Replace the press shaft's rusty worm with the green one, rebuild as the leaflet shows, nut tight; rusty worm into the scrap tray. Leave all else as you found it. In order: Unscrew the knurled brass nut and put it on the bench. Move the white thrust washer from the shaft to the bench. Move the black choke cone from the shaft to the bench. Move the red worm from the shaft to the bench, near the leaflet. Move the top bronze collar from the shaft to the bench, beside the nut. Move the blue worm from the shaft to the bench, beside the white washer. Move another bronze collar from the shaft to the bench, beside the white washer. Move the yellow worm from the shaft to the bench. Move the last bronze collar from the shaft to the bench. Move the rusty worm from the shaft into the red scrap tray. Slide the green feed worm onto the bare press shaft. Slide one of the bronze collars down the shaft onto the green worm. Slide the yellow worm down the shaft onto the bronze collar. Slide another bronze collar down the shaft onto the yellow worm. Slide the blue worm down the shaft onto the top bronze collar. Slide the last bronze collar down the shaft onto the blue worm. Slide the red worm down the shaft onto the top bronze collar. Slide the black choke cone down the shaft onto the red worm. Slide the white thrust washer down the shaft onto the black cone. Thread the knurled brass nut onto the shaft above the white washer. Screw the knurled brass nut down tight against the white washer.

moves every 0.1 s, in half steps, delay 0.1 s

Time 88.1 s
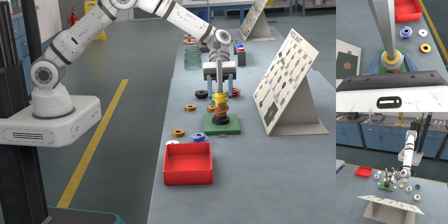C519 R535622632492564424401500511056e459537677

R500434500
R500400500
R500384500
R500378500
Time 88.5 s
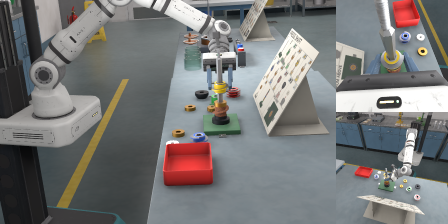C519 R535611632492565424401500511056e455533677

R500376500498500500500
R500378500
R500378500
R498380500
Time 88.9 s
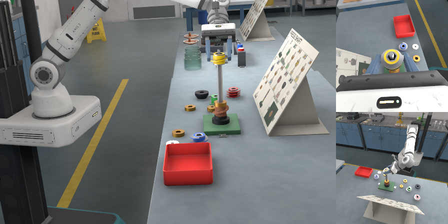C519 R535586632492565424401500511056e449527677

R492384502500496500500
R468418505498484500500
R441458510498470500500
R421498514500462500500
